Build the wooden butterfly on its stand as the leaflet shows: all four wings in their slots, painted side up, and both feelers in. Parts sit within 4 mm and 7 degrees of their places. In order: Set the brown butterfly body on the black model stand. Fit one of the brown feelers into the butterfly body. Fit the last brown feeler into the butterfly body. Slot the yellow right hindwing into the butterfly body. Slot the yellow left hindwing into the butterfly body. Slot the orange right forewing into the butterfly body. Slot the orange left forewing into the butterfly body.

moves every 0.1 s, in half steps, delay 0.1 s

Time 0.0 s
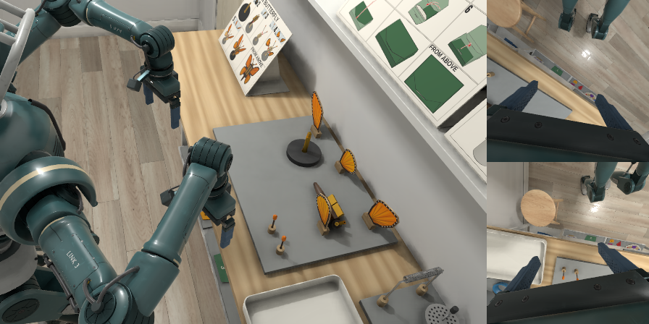C547 R501686377500600500433500574110e472649309 L465683460500600500432500574110e401630499

hold
L489500510
L472500524
L450500543
L429500560
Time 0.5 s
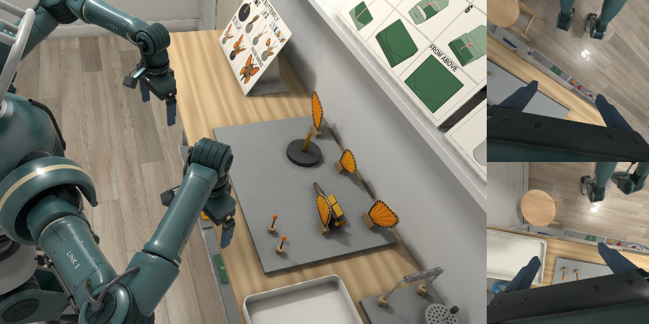C547 R501686377500600500433500574110e472649309 L461683464500600500432500574110e398630502

L416500570e412498561
L409500575
L408500576
L406498577
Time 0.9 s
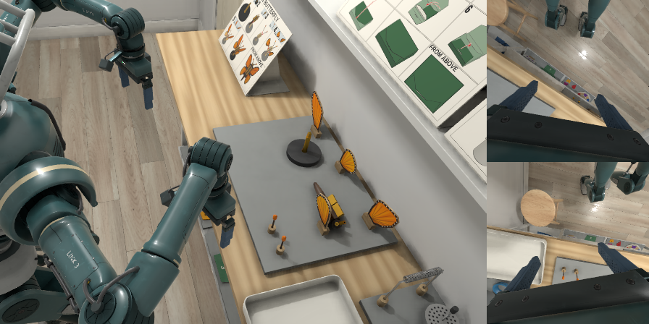C547 R501686377500600500433500574110e472649309 L443683479500600499432501574110e380630515

L409498575e395516536
L414500571e398518528
L428500558e416520519
L446500545
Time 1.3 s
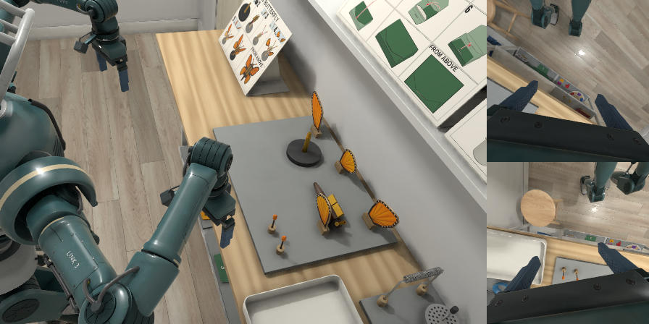C547 R501686377500600500433500574110e472648309 L422683496501600499432501574110e353636525

L470500525
L487500510
hold
hold
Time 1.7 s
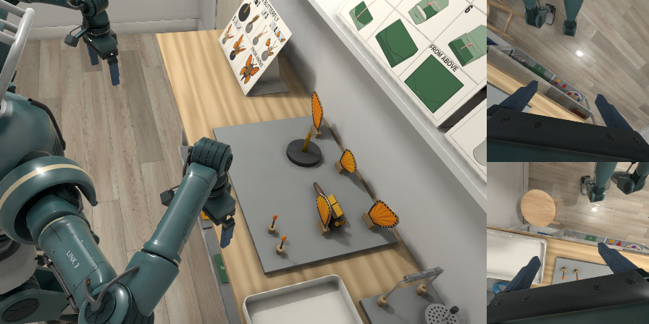C547 R501686377500600500433500574110e472648309 L418683500500600499433500574110e348637526

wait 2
R500502500500502500500
R502504499501506502500
R502504499504510503500e501512497
R503506501505514502500
R503510501504518505500e503520496
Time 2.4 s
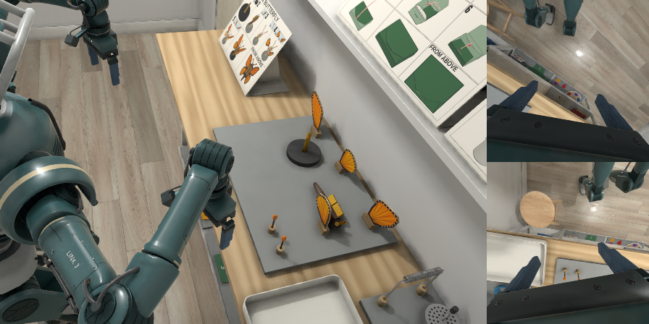C547 R501687377499600502437498578110e472650309 L418683500500600499432500574110e348637526

R504510503504520505500e505524497
R504512505507522506500e504522498
R503514507506526508500e503520496
R502516510506528508500e507524501
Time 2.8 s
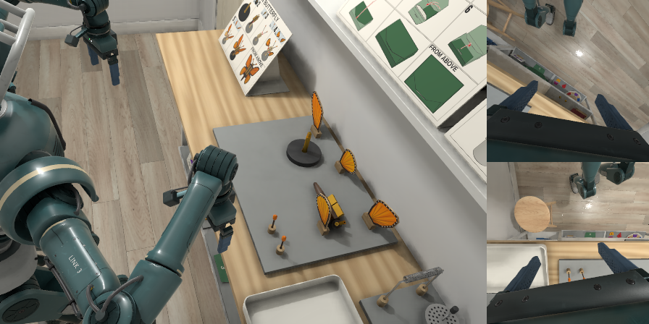C547 R502689377496600506448493585110e472653308 L418683500500600499432500574110e348637526

R503518512506528508500e510532502
R505518515504530509500e513532505
R503518521505532511500e515524508
R502518523503532512500e515522508
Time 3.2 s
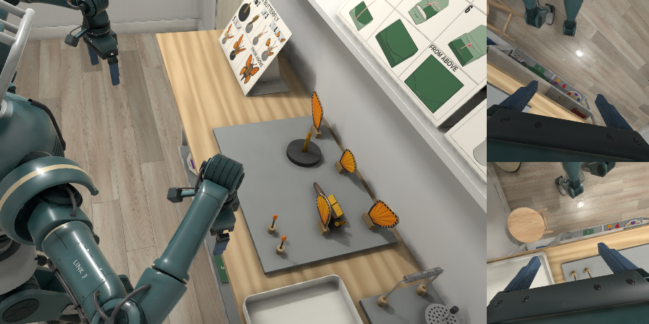C547 R503694381491599512472486595110e475661310 L418683500500600499432500574110e348637526

R503516525502532510500e519520513
R504514527501532511500e521518517
R503512530498532510500
R504512531497530508500
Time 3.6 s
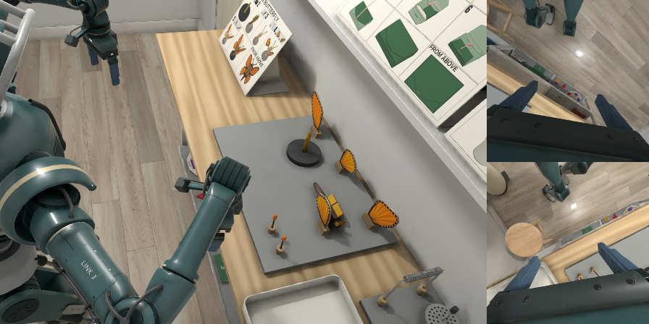C547 R504697387486598517498483599110e480665313 L418683500500600499432500574110e348638526

R504508531495530509500e522508523
R504506531494532507500e522498523 Le500496500
R505504529493532503500e520492524 Le499498498
R507500530490534502500e519490526
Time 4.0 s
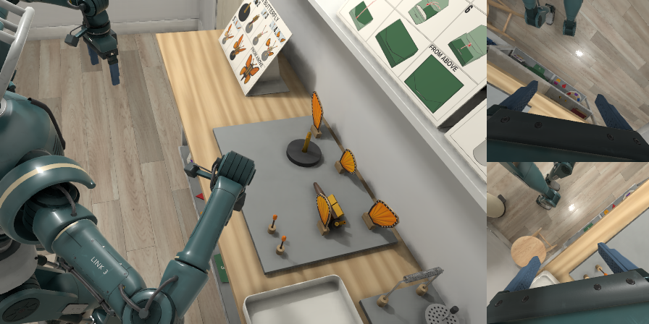C547 R504699392484597516518486597110e483666317 L418683500500600499433500574110e348637526

R508498527488536503500e522482527 Le499498498
R508498523489532501500e514476525
R509494515490530498500e511478519
R510492513489530496500e510480517
